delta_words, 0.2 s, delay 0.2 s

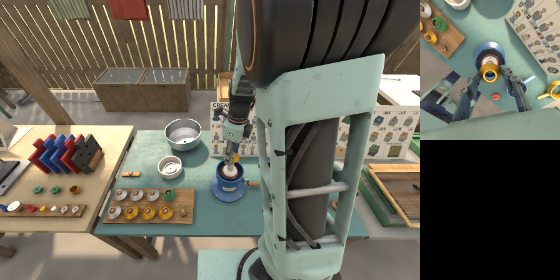R 87 528 421, 0 100 0, 49 0 87, 57. Base. Camera 766, 0 73 69, 100 0 0

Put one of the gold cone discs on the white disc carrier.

R down 25 tipaway 0 close 6
